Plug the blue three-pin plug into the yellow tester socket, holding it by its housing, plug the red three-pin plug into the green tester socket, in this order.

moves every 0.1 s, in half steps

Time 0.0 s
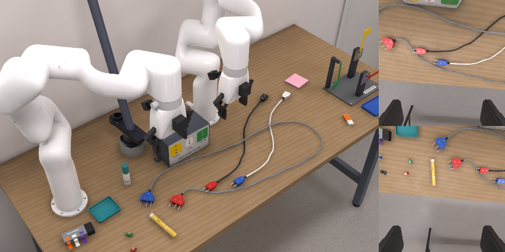C543 R479755500500600500574500567089e375707517 L529768552500600500574500567089e524712658

R500500500500500500473 L500500500500500500473
R493510508500506500500 L499502498500486500500
R483526520498512501500 L498506496500466500500
R473548535496522500500 L497510495500440500500
R464562544494528501500 L498514492500420500500
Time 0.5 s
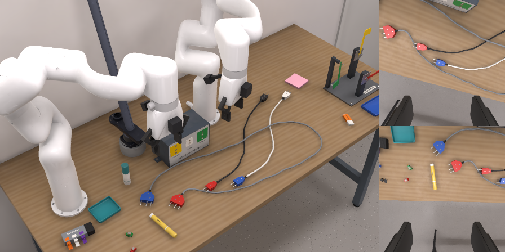C543 R476761504500600498580501560066e372708517 L528770551500600500553500585065e522711658

R460574548494534501500 L500514491500406500500
R459578551493536499500 L497516490500402500500
R461580550495536498500 L497516490500402500500
R462582547495534498500 L497516490500402500500
R463586542495534498500 L497514490500400500500
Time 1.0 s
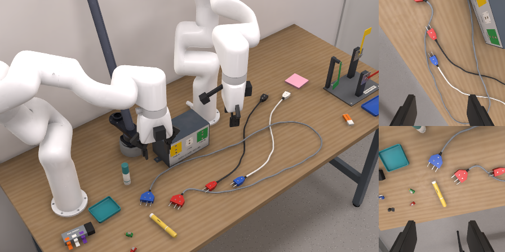C543 R466780516498600493594504534062e361711519 L528773549500600500475500597062e515710655

R465586541495532498500 L497516490500402500500
R468586537495532498500 L497514490500402500500
R471590535495532498500 L498516492500402500500
R475592534494532497500 L497514490497402499500
R476596531494530497500 L497516490499402498500
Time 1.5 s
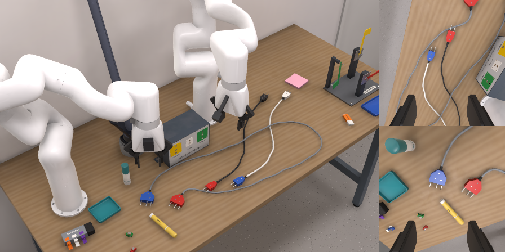C543 R459802525497599489600504507062e358712522 L527777546500600500412500547062e510709652

R479596525494528497500 L497516490500404500500
R483598520495528496500 L497516490500404500500e492498489
R488594515495526496500 L500514491500406500500
R490588512496522497500 L498512492500414500500
R494574505498518496500 L498512492500426500500
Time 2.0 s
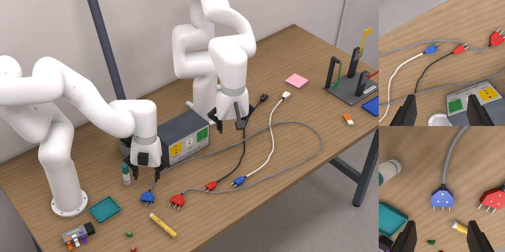C543 R456824529496599485599502485062e367709525 L527780544500600500404500473062e507708649

R497560504498512496500 L497510495499442498500
R501538502498508496500 L498508496500462500500
hold
R503502501
R500500500
hold
R500502500 L500498500500498500500
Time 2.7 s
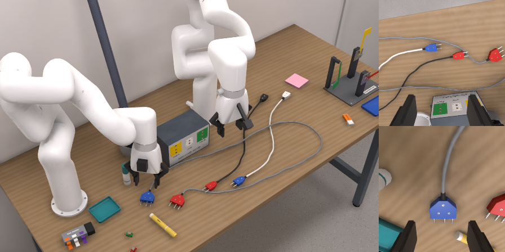C543 R455830529497599484598500480062e374707526 L526782543500600500412500453062e506708648

R501514497500498500500 L500500500500490500500
R502526495 L500500500500480500500
R501538493502498499500 L500500500500470500500
R501542493502498499500 L498500501499464498500
R498548492 L498498501499460498500
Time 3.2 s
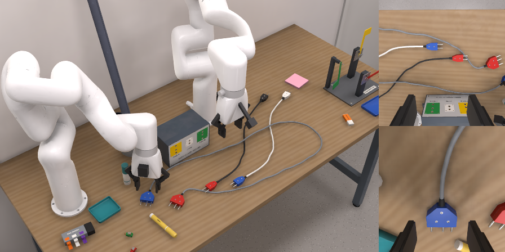C543 R456837528497599485598500481062e381707526 L526782543500600500422500438062e505708648

R499544494 L500500500500460500500
R497534495 L500500500500466500500
R498522496 L500500500500474500500
hold
hold
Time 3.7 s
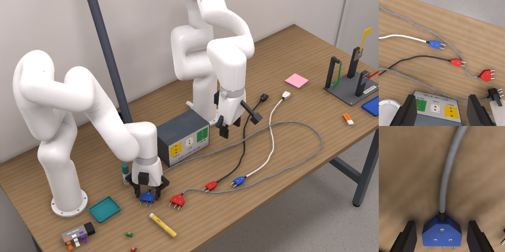C543 R455844527497599485598500482062e390706525 L526781544500600500440500420062e504708648

L499500498500500500500
R500500500500500500471
L500500500
hold
hold
hold
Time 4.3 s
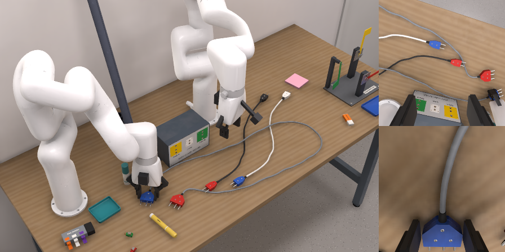C543 R455844527497599485598500482048e390706525 L526781544500600500440500420062e504708648

hold
hold
hold
hold
hold
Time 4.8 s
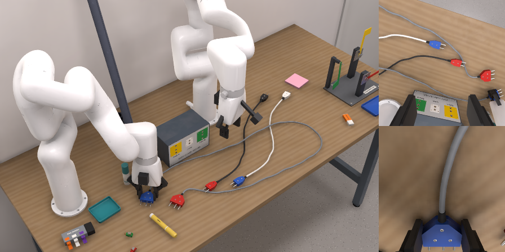C543 R455844527497599485598500482046e390706525 L526782544500600500440500420062e504708648

R503480501505510493500
R505460502513520486500 L497502499
R511442508522534477500 L497504499500498500500
R515440510528540476500 L497504499
R518442513533544476500 L497504499
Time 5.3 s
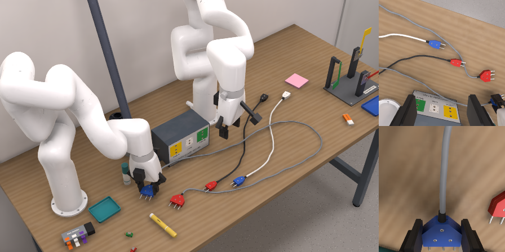C543 R457836528506600494594493466046e374707525 L526782544500600500441500420062e504708648

R524450515536546479500 L497504499
R525458516537546480500 L497506499500498500500
R529462516537544480500 L497504499
R530468518539542484500 L497504499
R532472522542542485500 L497504499500498500500
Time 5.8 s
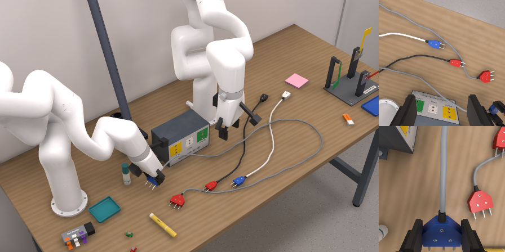C543 R463825531525595517573493432046e361711518 L525783543500600500442500419062e504708647

R533476523544542486500 L497504499
R533480523545540487500 L497504499
R534484521547538491500 L499504498500498500500
R534484523548536493500 L497506499
R536486522549536494500e554534366 L497506499
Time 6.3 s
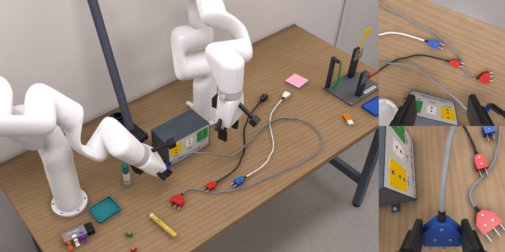C543 R471819537545579542545521413046e366712501 L525784543500600500443500418062e504708647

R536488522550536496500 L497504499498498501500
R534496521552532500500 L498504496
R525508525554528503500 L499504498
R522514529553526506500 L497504499
R527510531555526505500 L497504499500498500500
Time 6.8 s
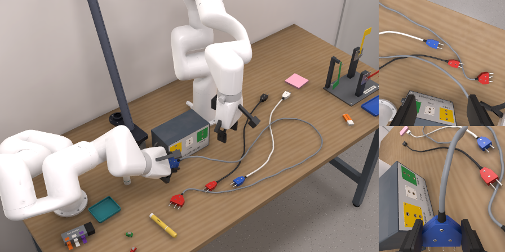C543 R479819543558557558523557421046e381748456 L524785543500600499444499417062e504708647

R531504529556524504500 L497504499
R531504524558522503500 L497506499
R528506524561520504500e477688499 L497504499500498500500
R527510522559516505500e466670518 L497504499
R522514525559512505500e459642530 L497504499500498500500
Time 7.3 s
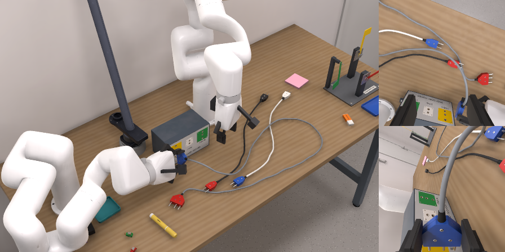C543 R485821549566530569508589455046e381793449 L524786542500600499445499417062e504708647

R518518522559510505500 L499504498
R511524521557506506500 L496504497500498500500
R507524514551504507500 L496504497
R502520508537502505500 L497504499
R500514504522502504500
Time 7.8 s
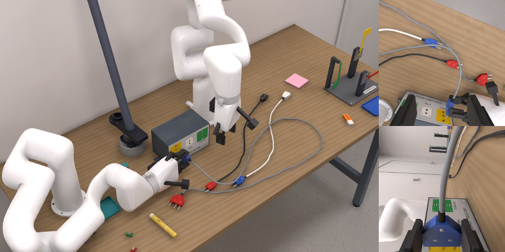C543 R488827554569503573501600495046e372811456 L523787542500600499446499416062e504708646

R498508501512500501500 L500502500
hold
hold
R500498500
hold
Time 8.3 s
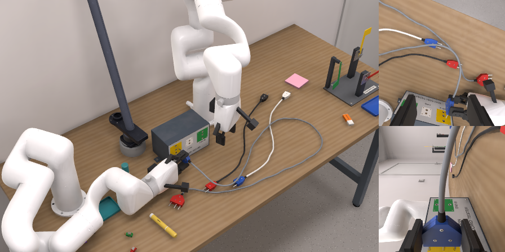C543 R488828554569499573501600501046e371811456 L523787542500600499446499416062e504708646

R498500505498500501500
R491504514498502501500
R488504520
R489504517
R492504515
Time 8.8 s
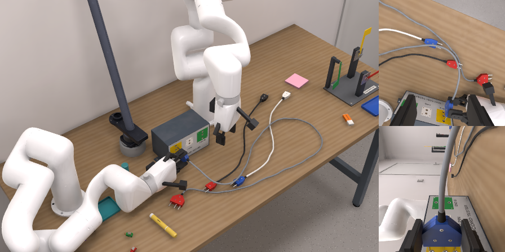C543 R487828556570500572501600499046e370815458 L523787542500600499446499416062e504708646

R499500503500500500500
hold
hold
hold
hold
R500496496500500500500
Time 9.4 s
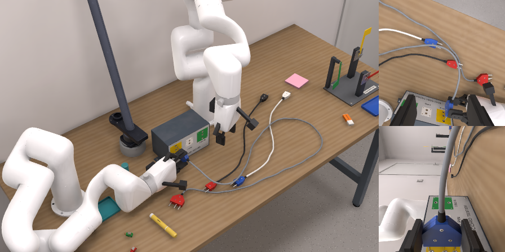C543 R487828556570501572501600498046e370815458 L523787542500600499446499416062e504708646

R500492491
R500488487
R502488490
hold
hold
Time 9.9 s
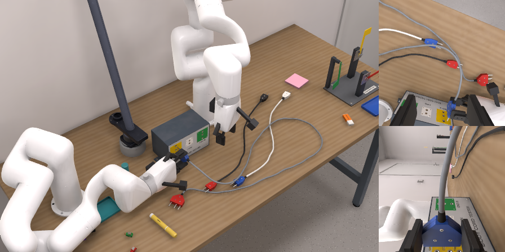C543 R487826554570501572501600498046e369812457 L523787542500600499446499416062e504708646

hold
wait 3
Re496492497
hold
hold
hold
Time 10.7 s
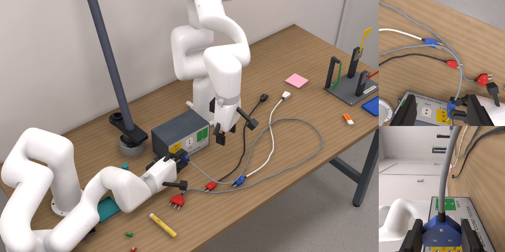C543 R487826554569501572501600498046e369811456 L523787542500600499446499416062e504708646

Re496494497
hold
hold
hold
hold
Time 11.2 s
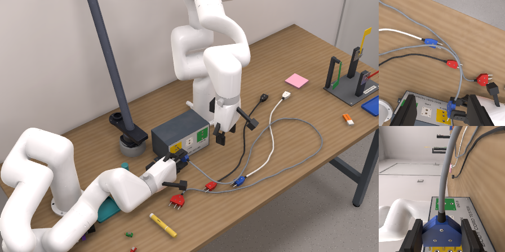C543 R487826554570501572501600498046e369810456 L523787542500600499446499416062e504708646

Re509496495
hold
Re512498496
hold
Re510508502
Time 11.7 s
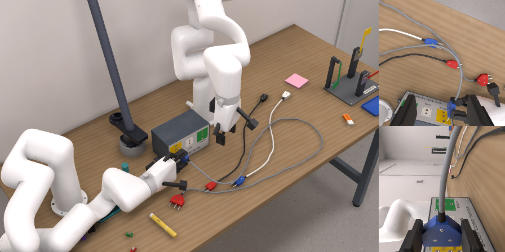C543 R487826554570502572500600497046e371808455 L523787542500600499446499416062e504708646

hold
Re517502498
R500494500502500499500
R498500501
hold
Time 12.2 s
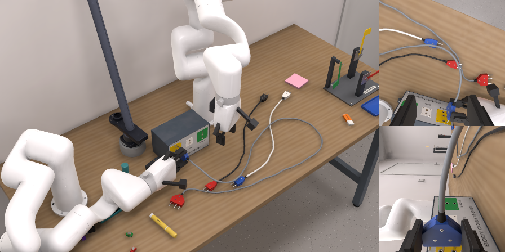C543 R487824554569500572501600499046e371809455 L523787542500600499446499416062e504708646

hold
hold
R503474496
R505446493
R514416479
R525408466
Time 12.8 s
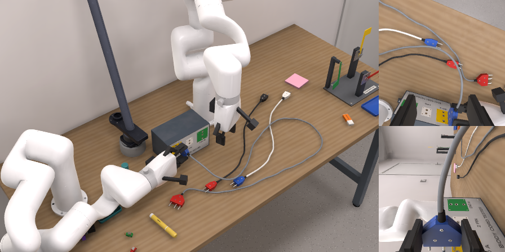C543 R488816553569500572501600499046e374802452 L523787542500600499446499416062e504708646

R531418456499500498500
R529440460
R519468472
hold
hold
